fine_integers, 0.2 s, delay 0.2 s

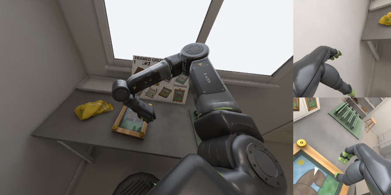R 337 -238 88, 0 0 -100, -66 -75 0, 31, tips 15 24 125, 24 70 125, 6 70 125, -10 40 66, -22 40 59. L 298 408 348, 0 0 -100, -100 0 0, 96, tips 15 12 123, 21 -106 124, 4 -106 125, -13 -107 122, -28 -104 102. Base. Head -36 41. Camera 108 -49 542, 55 -45 -71, -59 -81 6
33730,-23766,8765,-29335,11155,-59,3109,1503,2373,12463,2396,6979,12505,599,6984,12538,-980,4008,6603,-2179,3957,5932,29758,40751,34788,22205,-22204,11,9600,1502,1197,12309,2112,-10565,12424,400,-10619,12530,-1256,-10691,12154,-2816,-10436,10223,0,0,0,-6301,7069

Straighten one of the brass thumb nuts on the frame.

29704,-19477,7680,-30510,7289,51,3129,1441,2393,12466,2397,6985,12504,602,6990,12535,-987,4009,6623,-2164,3957,5944,29784,40742,34819,22210,-22212,8,9600,1501,1197,12309,2112,-10565,12424,400,-10618,12530,-1257,-10691,12154,-2816,-10435,10223,4,2,3,-6301,7069
